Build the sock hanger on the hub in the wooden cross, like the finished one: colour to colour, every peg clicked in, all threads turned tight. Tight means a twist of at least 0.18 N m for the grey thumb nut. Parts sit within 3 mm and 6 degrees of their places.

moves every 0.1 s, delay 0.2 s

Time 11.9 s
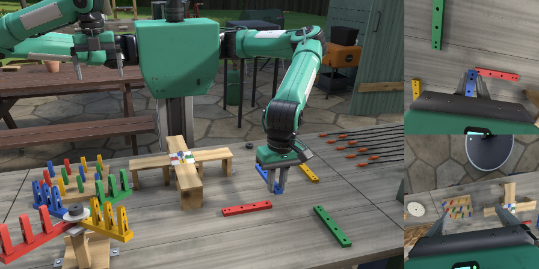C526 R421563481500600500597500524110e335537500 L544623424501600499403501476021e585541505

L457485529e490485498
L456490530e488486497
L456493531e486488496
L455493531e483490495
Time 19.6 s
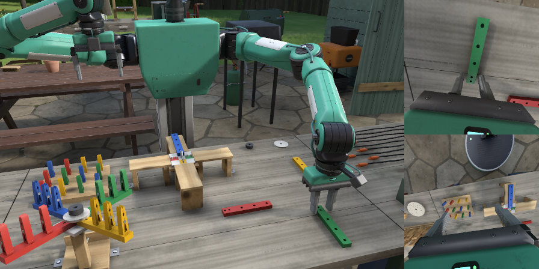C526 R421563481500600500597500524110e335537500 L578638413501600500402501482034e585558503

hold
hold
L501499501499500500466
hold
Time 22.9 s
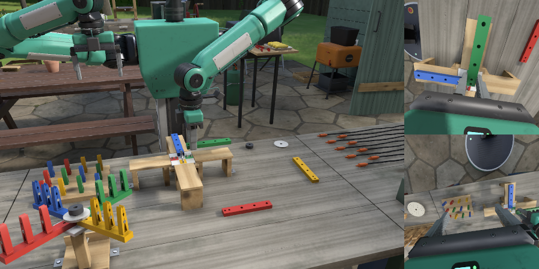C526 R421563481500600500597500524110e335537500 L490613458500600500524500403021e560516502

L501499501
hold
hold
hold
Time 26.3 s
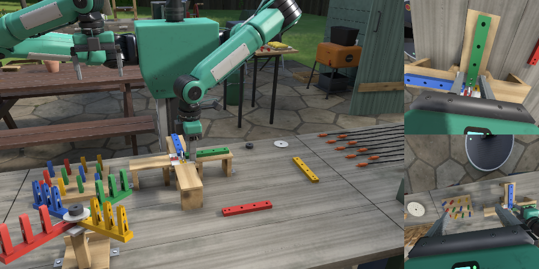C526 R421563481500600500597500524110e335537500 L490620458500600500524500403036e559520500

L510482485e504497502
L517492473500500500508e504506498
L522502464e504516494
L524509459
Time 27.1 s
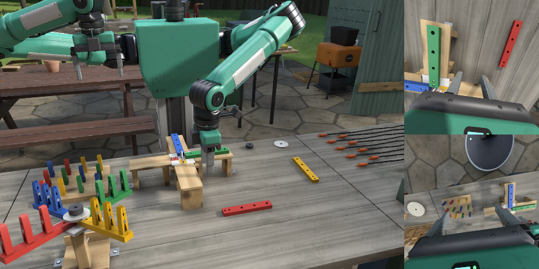C526 R421563481500600500597500524110e335537500 L505619434500600501524501403044e562529498

L522516462
L519516467
L513515479
L507514491
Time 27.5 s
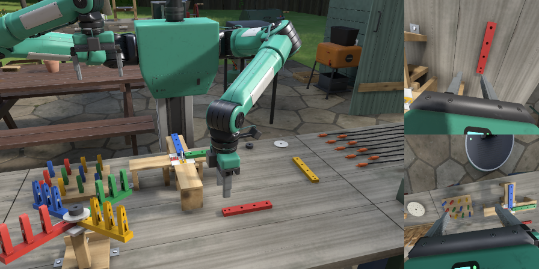C526 R421563481500600500597500524110e335537500 L515627417500600501524501403044e559542493

L503508498
hold
hold
L500499501
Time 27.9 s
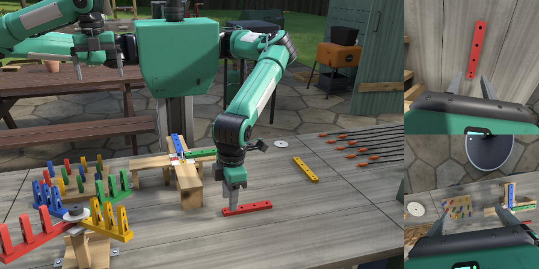C526 R421563481500600500597500524110e335537500 L516631414500600501524501403044e558546493

hold
L500504501
L501512502
L501517502499501500490e496511498
L501516502e494509497
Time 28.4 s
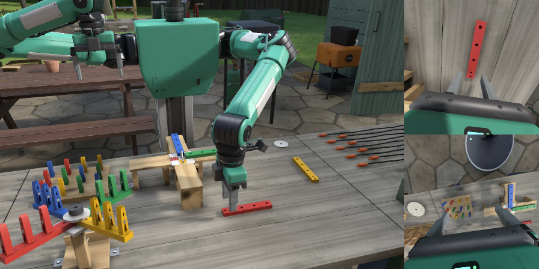C526 R421563481500600500597500524110e335537500 L516633414500600501524501403044e557548492

L500510502500500500500
L500506501
L501502501
hold
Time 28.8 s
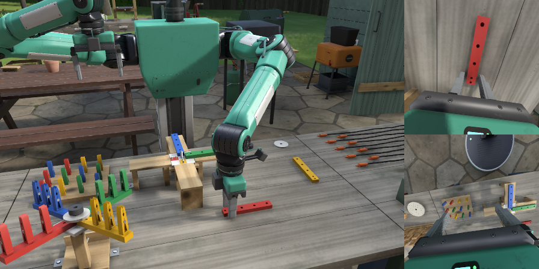C526 R421563481500600500597500524110e335537500 L516639415500600501524501403034e556550492

L501499502500500500466
hold
hold
hold
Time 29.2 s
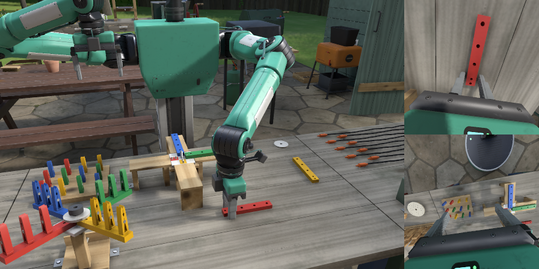C526 R421563481500600500597500524110e335537500 L516639415500600501524501403021e556550492

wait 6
L500492502
L500484502500498500500
L501476501499490500500
L501470501499481500500
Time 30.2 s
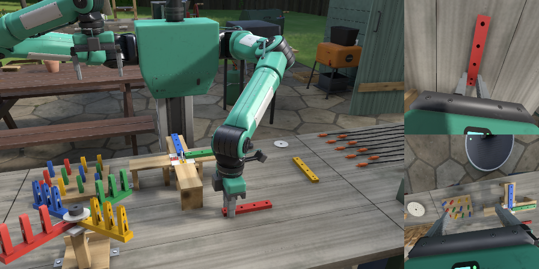C526 R421563481500600500597500524110e335537500 L516636415500600501525501403021e557548492

L501467501500472500500
L500467501500466500500
L499471502500463500500
L497476505500463500500
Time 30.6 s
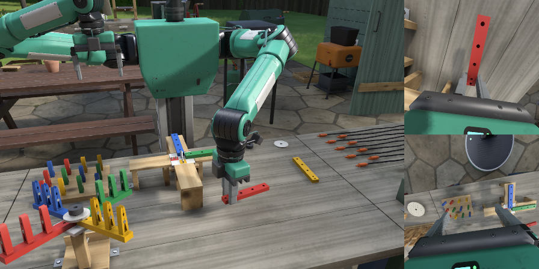C526 R421563481500600500597500524110e335537500 L516625415500600500555500416021e557539494

L492481511500463500500e500490502
L487485516500462500500e500488503
L483488520500462500500e496483504
L480489522500462500500e492480505
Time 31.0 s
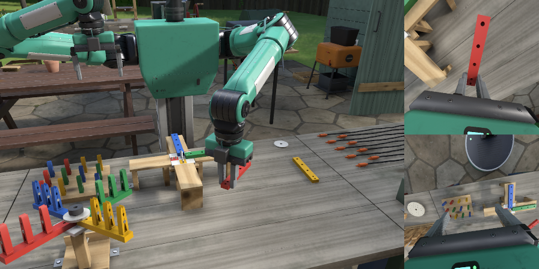C526 R421563481500600500597500524110e335537500 L513615418500600500594500465021e557532495

L479490524500463500500e493483504
L478490524500462500500e496489503
L478493524500462500500
L478496525500462501500
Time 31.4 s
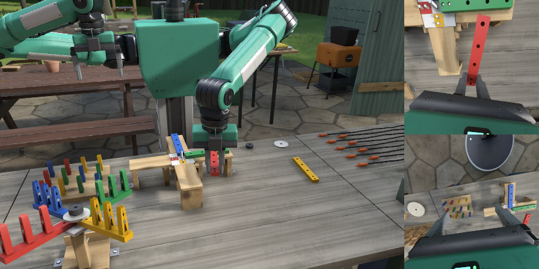C526 R421563481500600500597500524110e335537500 L504611427501600500599499514021e556523498

L478497525500463501500
L478498525500462500500e487488503
L478499525500462500500e488492502
L478499524500462500500
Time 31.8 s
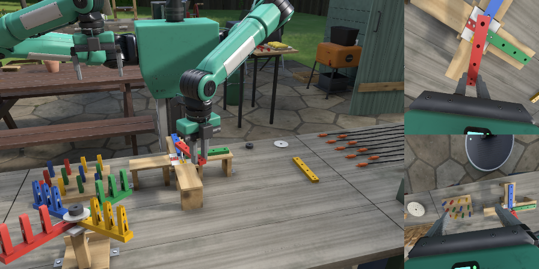C526 R421563481500600500597500524110e335537500 L494610437500600500575500566021e551516500

L478499524501462500500
L478498524500463500500
L480499523500464500500
L482500521500466501500
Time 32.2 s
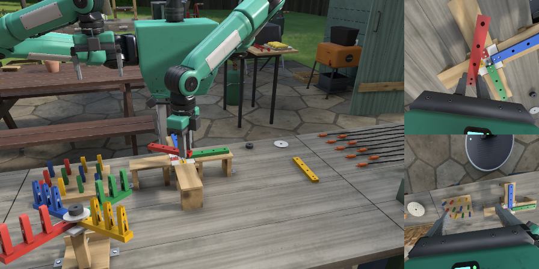C526 R421563481500600500597500524110e335537500 L484610447501600500528499596021e542509503

L487504516500473501500
L492507510500481500500
L495508506500490500500
L498507503
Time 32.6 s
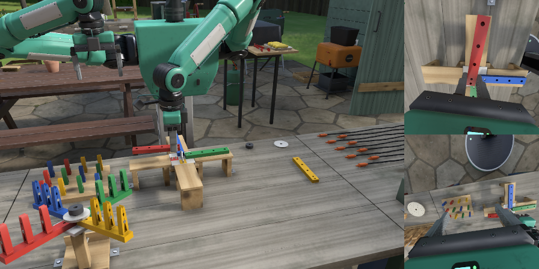C526 R421563481500600500597500524110e335537499 L476611454500600500482500598021e534504505

hold
L501500502
hold
hold
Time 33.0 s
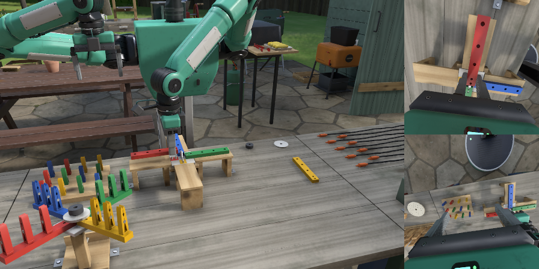C526 R421563481500600500597500524110e335537499 L475614455500600500477500597021e533505505

hold
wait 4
L501503502500499501500
L502507502
L502508502
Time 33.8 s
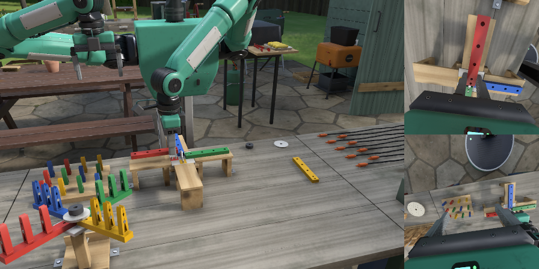C526 R421563481500600500597500524110e335537499 L475615455500600500477500597021e533505504

L501507501
L499504501
L498502501
L499503501
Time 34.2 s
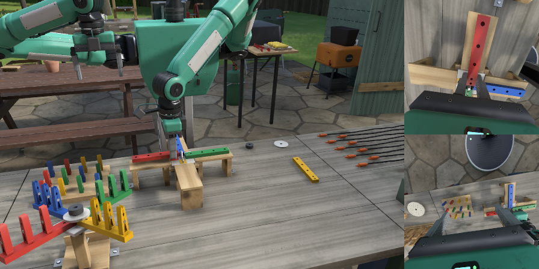C526 R421563481500600500597500524110e335537499 L475618455500600500476499597021e532507503

L501502501
L502503501
L502504501
hold
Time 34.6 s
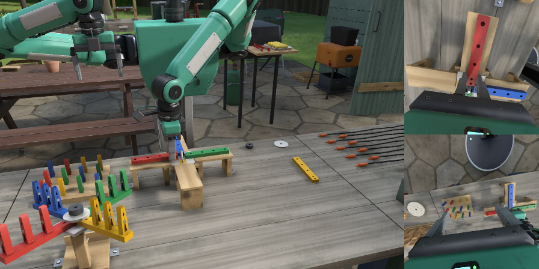C526 R421563481500600500597500524110e335537499 L475619455500600500477499597021e532507503

hold
L501499501500500500515
hold
hold
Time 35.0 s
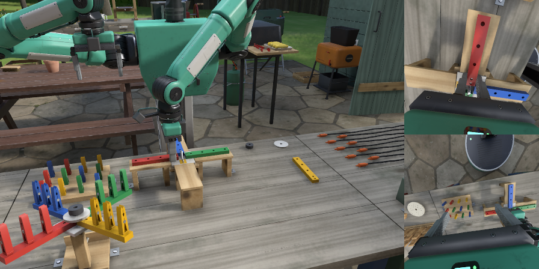C526 R421563481500600500597500524110e335537499 L475620455500600500477500597025e532508503

hold
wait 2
L501486501
L503475501500501500500
L513476501499506500500
